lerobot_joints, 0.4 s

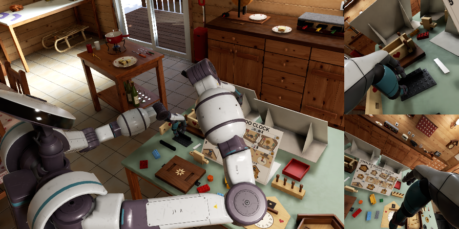R joints 96 37 -55 108 61 -105 57, 683 -116 569, 0 0 -100, 100 0 0, 119, tips 21 -14 152, 30 130 154, 6 130 155. L joints 48 38 -30 71 33 -58 24, 836 433 53, 1 -1 -100, -99 -16 -1, 23, tips 21 -36 153, 34 -79 155, 9 -80 154. Torso joints 552. Base. Camera -38 -861 1295, 44 69 -58, 80 -59 -9
{"right_j1.pos": 96.3, "right_j2.pos": 37.5, "right_j3.pos": -54.9, "right_j4.pos": 108.0, "right_j5.pos": 61.2, "right_j6.pos": -105.2, "right_j7.pos": 56.5, "right_grip.pos": 100, "right_thumb_x.pos": 21.3, "right_thumb_y.pos": -13.6, "right_thumb_z.pos": 151.9, "right_index_x.pos": 30.0, "right_index_y.pos": 129.6, "right_index_z.pos": 153.6, "right_middle_x.pos": 5.7, "right_middle_y.pos": 130.3, "right_middle_z.pos": 154.5, "left_j1.pos": 47.8, "left_j2.pos": 37.9, "left_j3.pos": -30.4, "left_j4.pos": 71.4, "left_j5.pos": 32.9, "left_j6.pos": -58.1, "left_j7.pos": 23.7, "left_grip.pos": 19, "left_thumb_x.pos": 21.4, "left_thumb_y.pos": -36.0, "left_thumb_z.pos": 153.0, "left_index_x.pos": 34.0, "left_index_y.pos": -79.4, "left_index_z.pos": 154.7, "left_middle_x.pos": 8.9, "left_middle_y.pos": -79.6, "left_middle_z.pos": 154.4, "t1.pos": 551.8, "forward.pos": 0.0, "left.pos": 0.0, "turn_left.pos": 0.0}

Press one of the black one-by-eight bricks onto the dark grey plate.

{"right_j1.pos": 96.4, "right_j2.pos": 37.2, "right_j3.pos": -55.0, "right_j4.pos": 107.6, "right_j5.pos": 61.0, "right_j6.pos": -105.1, "right_j7.pos": 56.3, "right_grip.pos": 100, "right_thumb_x.pos": 21.2, "right_thumb_y.pos": -13.5, "right_thumb_z.pos": 151.9, "right_index_x.pos": 30.0, "right_index_y.pos": 129.5, "right_index_z.pos": 153.6, "right_middle_x.pos": 5.7, "right_middle_y.pos": 130.2, "right_middle_z.pos": 154.5, "left_j1.pos": 47.7, "left_j2.pos": 36.8, "left_j3.pos": -30.6, "left_j4.pos": 69.0, "left_j5.pos": 32.6, "left_j6.pos": -56.4, "left_j7.pos": 23.0, "left_grip.pos": 19, "left_thumb_x.pos": 21.2, "left_thumb_y.pos": -36.6, "left_thumb_z.pos": 152.9, "left_index_x.pos": 34.0, "left_index_y.pos": -79.7, "left_index_z.pos": 154.8, "left_middle_x.pos": 8.9, "left_middle_y.pos": -79.6, "left_middle_z.pos": 154.3, "t1.pos": 551.1, "forward.pos": 0.0, "left.pos": 0.0, "turn_left.pos": 0.0}
